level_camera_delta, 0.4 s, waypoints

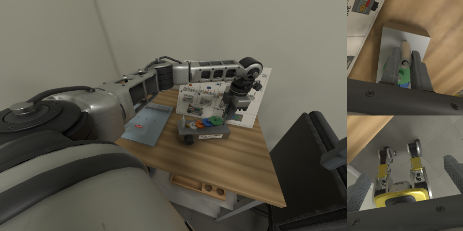R 254 147 30, 0 100 0, 71 0 -71, 110. L 244 355 381, 0 100 0, 5 0 -100, 16. Base. Head 45 43. Camera 471, 0 68 73, 100 0 0

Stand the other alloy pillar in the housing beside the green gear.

R500500500 L500523500500500500484 B500500500 E499500
